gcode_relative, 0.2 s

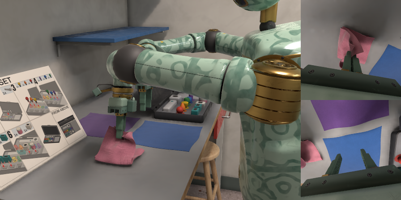R 532 -272 106, 0 8 -100, 0 -100 -8, 56. L 537 -36 78, 0 22 -98, 0 -98 -22, 3. Base. Camera 135 863 469, 30 -91 -27, -95 -31 -1

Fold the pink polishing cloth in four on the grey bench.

T2 G91 G1 X0.1 Y-12.9 Z-13.5 A1.6 B0.0 C-0.4 S0.0
